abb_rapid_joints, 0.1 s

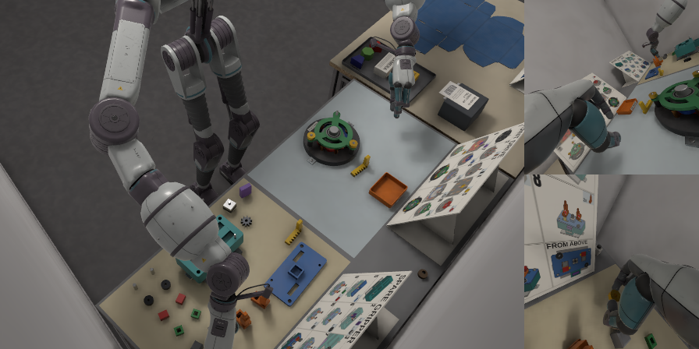R joints 82 49 -92 55 48 -58 82, 839 -633 884, 1 -2 -100, 55 -84 2, 9, tips 24 37 133, 26 79 134, 9 54 84. L joints 83 74 -103 113 -46 -1 119, 618 261 968, 35 -32 -88, -65 59 -47, 18, tips 22 -31 153, 23 -85 155, 9 -54 92. Torso joints 553. Base. Camera 1150 -829 2249, -40 38 -83, 66 75 3
T_ROB_R: MoveAbsJ [81.8,49.4,-91.7,55.2,48.2,-57.8,81.8], vmax, fine, tool0;
T_ROB_R: g_MoveTo 9.0;
T_ROB_R: Set_thumb [24.0,37.4,132.6];
T_ROB_R: Set_index [26.1,79.3,134.5];
T_ROB_R: Set_middle [8.8,54.4,84.4];
T_ROB_L: MoveAbsJ [82.7,74.4,-102.8,113.2,-46.4,-0.8,119.4], vmax, fine, tool0;
T_ROB_L: g_MoveTo 18.4;
T_ROB_L: Set_thumb [21.6,-30.8,152.8];
T_ROB_L: Set_index [22.5,-85.4,154.9];
T_ROB_L: Set_middle [8.8,-53.9,92.2];
Set_torso [552.6];
Set_base [0.0,0.0,0.0];

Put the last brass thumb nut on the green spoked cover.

T_ROB_R: MoveAbsJ [84.4,53.2,-91.7,63.1,48.2,-60.1,79.9], vmax, fine, tool0;
T_ROB_R: g_MoveTo 0.0;
T_ROB_R: Set_thumb [25.1,43.3,130.5];
T_ROB_R: Set_index [27.1,73.3,132.2];
T_ROB_R: Set_middle [8.8,54.4,80.4];
T_ROB_L: MoveAbsJ [82.0,74.3,-102.5,113.1,-46.5,-0.8,119.4], vmax, fine, tool0;
T_ROB_L: g_MoveTo 18.6;
T_ROB_L: Set_thumb [21.7,-30.6,152.8];
T_ROB_L: Set_index [22.8,-85.9,154.9];
T_ROB_L: Set_middle [8.8,-53.4,92.2];
Set_torso [553.4];
Set_base [-0.2,0.0,0.0];
